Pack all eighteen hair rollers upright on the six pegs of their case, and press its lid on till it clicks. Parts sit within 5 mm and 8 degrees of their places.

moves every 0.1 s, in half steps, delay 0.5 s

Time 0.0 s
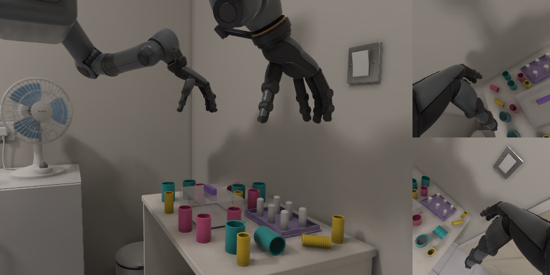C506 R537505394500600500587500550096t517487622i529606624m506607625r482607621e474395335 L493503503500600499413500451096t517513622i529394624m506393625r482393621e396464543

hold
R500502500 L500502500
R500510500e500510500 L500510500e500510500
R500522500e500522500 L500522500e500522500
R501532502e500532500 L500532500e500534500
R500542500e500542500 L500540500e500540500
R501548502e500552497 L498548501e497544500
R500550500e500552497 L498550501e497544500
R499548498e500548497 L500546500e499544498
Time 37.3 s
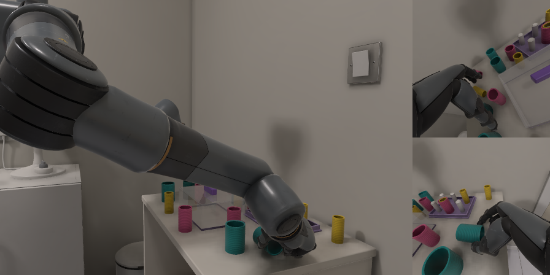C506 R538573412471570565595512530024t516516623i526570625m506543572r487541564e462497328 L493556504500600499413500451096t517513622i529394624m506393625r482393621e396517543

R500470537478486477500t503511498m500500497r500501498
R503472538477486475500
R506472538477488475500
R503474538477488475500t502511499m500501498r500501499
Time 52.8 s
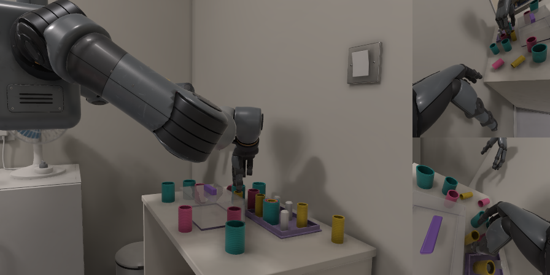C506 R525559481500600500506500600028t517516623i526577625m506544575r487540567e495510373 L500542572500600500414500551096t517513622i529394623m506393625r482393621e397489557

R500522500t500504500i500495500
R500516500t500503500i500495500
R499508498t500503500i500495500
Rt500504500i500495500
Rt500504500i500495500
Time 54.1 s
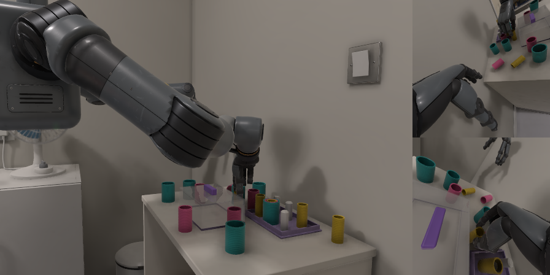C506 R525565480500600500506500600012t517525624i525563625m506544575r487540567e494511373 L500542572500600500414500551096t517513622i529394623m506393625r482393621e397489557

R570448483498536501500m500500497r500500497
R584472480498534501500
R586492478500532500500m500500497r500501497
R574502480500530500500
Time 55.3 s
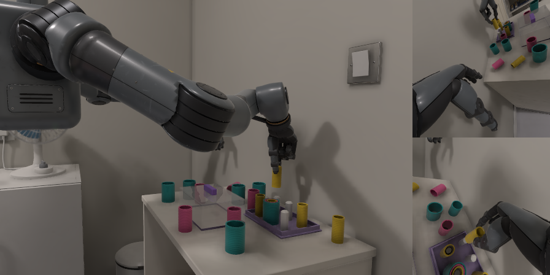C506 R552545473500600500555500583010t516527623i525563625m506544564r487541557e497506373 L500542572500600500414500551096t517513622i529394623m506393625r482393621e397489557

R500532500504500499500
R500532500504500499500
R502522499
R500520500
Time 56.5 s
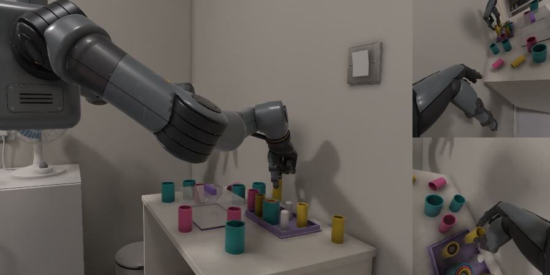C506 R552558474500600503555498583011t516526623i525563625m506545564r486542556e494511374 L500542572500600500414500551096t517513622i529394623m506393625r482393621e397489557

hold
R498500501t502508498i499492497
Rt501503499i500497499
R500502500t500499500i500501500
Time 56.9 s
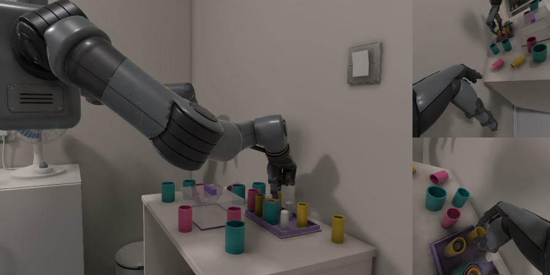C506 R552564474500600503555497583011t516526623i525563625m506545564r486542556e494513375 L500542572500600500414500551096t517513622i529394623m506393625r482393621e397489557

R500500500t500499500i500501500
R500496500t500498500i500502500
R500492500t500498500i500502500
R500482500t500495500i500507500m500500502r500499502
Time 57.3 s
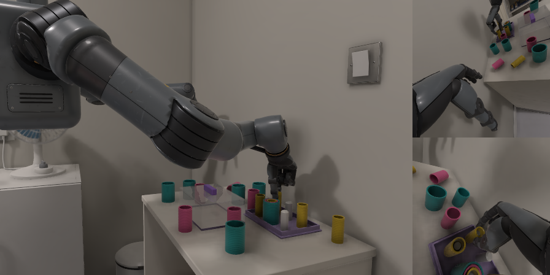C506 R552564474500600503555497583011t516526623i525563625m506545564r486542556e494512375 L500542572500600500414500551096t517513622i529394623m506393625r482393621e397489557

R496474498500498500500t500490500i501512500m500499506r500499505
R483466490500486500500t500487500i501514500m500500506r500498506
R465462483500474500500t501492500m500500506r500499506
R448468477500468500500m500500505r500499505
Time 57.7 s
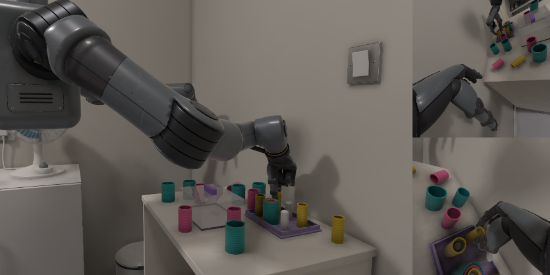C506 R552564474500600503555497583015t516524623i525565625m506545564r486542556e494512375 L500542572500600500414500551096t517513622i529394623m506393625r482393621e397489557

R433480470498464501500m500500504
R429486468498462501500m500500503r500500502
R426490468500462500500
R427490469500464500500
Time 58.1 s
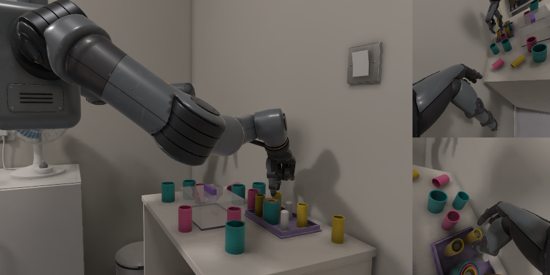C506 R550557472501600503549497587032t516513623i526579625m506544569r487540562e495509370 L500542572500600500414500551096t517513622i529394623m506393625r482393621e397489557

R427490469498464501500
R426490468498462501500
R426490468498462501500
R426490468498462501500
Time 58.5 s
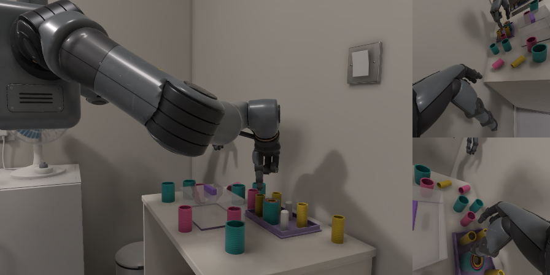C506 R535553466500600502524498597035t517511623i527581625m506544574r487540566e492504359 L500542572500600500414500551096t517513622i529394623m506393625r482393621e397489557

R426490468498462501500
R426492468498464501500
R426496468498464501500
R426506468498462501500
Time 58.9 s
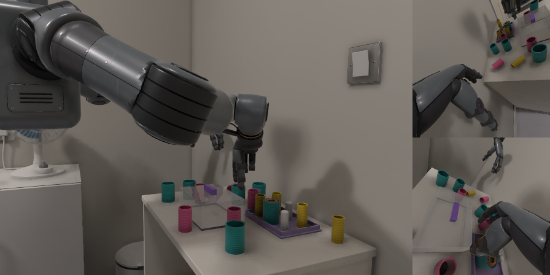C506 R519551459500600502496498600035t517511623i527581625m506544575r487540566e489499350 L500542572500600500414500551096t517513622i529394623m506393625r482393621e397489557

R430516470500462500500
R442532476500466500500
R457544482498470501500
R476540491498478501500
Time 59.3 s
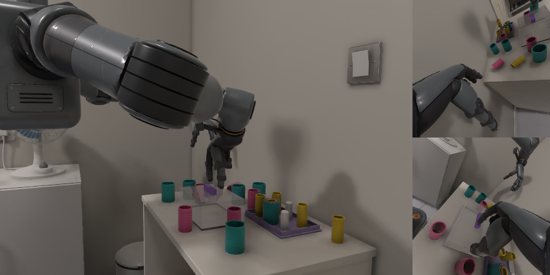C506 R503549452500600501469499595035t517511623i527581625m506544575r487540566e486493344 L500542572500600500414500551096t517513622i529394623m506393625r482393621e397489557

R493526498498486501500
R500512500
R500504500
hold
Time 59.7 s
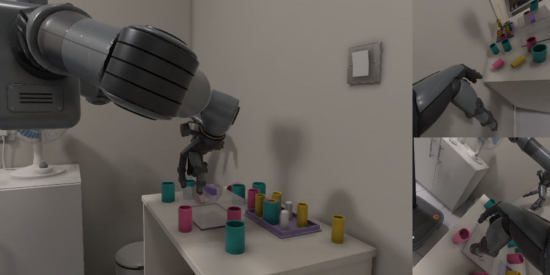C506 R489554446500600501445499583035t517511623i527581625m506544575r487540566e484494342 L500542572500600500414500551096t517513622i529394623m506393625r482393621e397489557

hold
hold
R500514497t500503500i500497500
R501526494t500505500i500495500
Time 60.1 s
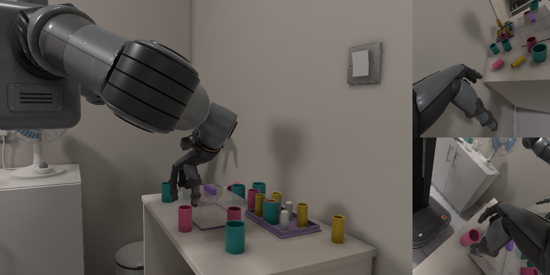C506 R487559445499600500437500578035t517511623i527581625m506544575r487540566e485496343 L500542572500600500414500551096t517513622i529394623m506393625r482393621e397489557

R500526497
R502520499t500504500i500494500
R500514500t500503500i500494500
R500508500t500503500i500494500
Rt500504500i500494500
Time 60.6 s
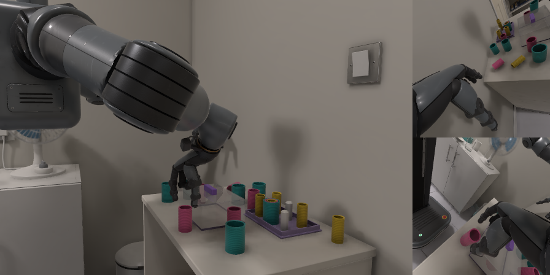C506 R487561444499600500437500578033t517513623i527580625m506544575r487540566e484497343 L500542572500600500414500551096t517513622i529394623m506393625r482393621e397489557

Rt500504500i500494500
R500496500t500504500i500494500
R500492500t499500500i500498499
R500484500t500504499i499495498m500500499
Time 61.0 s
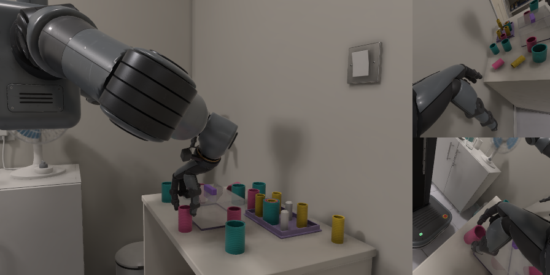C506 R487565444499600500437500578024t517517623i526572625m506544575r487540566e484499344 L500542572500600500414500551096t517513622i529394623m506393625r482393621e397489557

R500472500500504500500t501509498i499491497m500500497r500500497e505478494
R500454500500514500500t501510499
R504436502500524500500t501510499i499491498m500500497r500500497
R510424503500532500500m500500497r500500497
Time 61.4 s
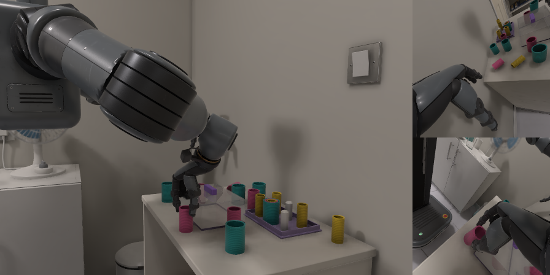C506 R488565444499600500438500578019t517520624i525567626m506544575r487540566e484498344 L500542572500600500414500551096t517513622i529394623m506393625r482393621e397489557

R516418505501536502500t502510498i499490497m500500497r500500497
R524422509501536502500m500500497r500500497
R536428515500534500500m500500497r500500497
R551440522500534500500m500500497
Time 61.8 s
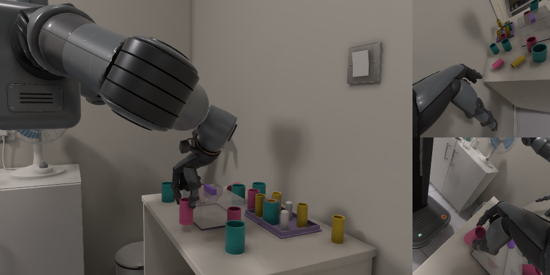C506 R488557444500600500443500582018t516521623i525566625m506544572r487540564e484492341 L500542572500600500414500551096t517513622i529394623m506393625r482393621e397489557

R561454529500536500500
R568474532500536500500m500500497r500501498
R574490532500536500500
R575504534500536500500
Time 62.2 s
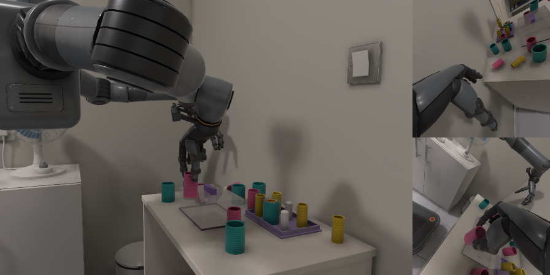C506 R492540446499600500467500594017t516521623i525566625m506544568r487540560e484482338 L500542572500600500414500551096t517513622i529394623m506393625r482393621e397489557

R575512534500536500500t503510498m500501499r500502499
R573516535502534499500
R572520534500534497500
R572524534499536498500
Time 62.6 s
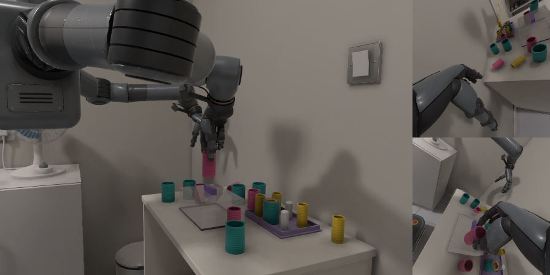C506 R506531452499600500494500600017t516521623i525566625m506544565r487541558e488485343 L500542572500600500414500551096t517513622i529394623m506393625r482393621e397489557

R569528533499536498500
R560536527499534498500
R548542521502530499500
R527536513502520499500
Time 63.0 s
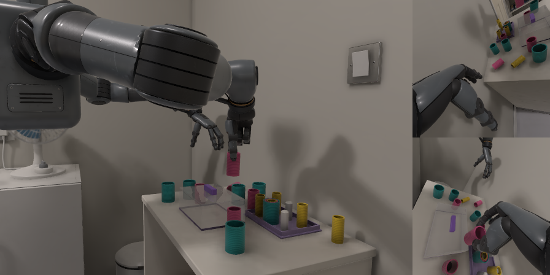C506 R522534460499600500520500598018t517521623i525566625m506545563r486543556e493493352 L500542572500600500414500551096t517513622i529394623m506393625r482393621e397489557

R510528503499510498500
R500516497
hold
R497502500502500499500
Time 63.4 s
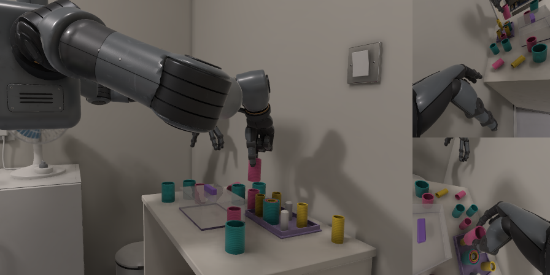C506 R537540467499600500545501589018t517521623i525566625m506545563r486543556e496500362 L500542572500600500414500551096t517513622i529394623m506393625r482393621e397489557

hold
R500500500
hold
hold
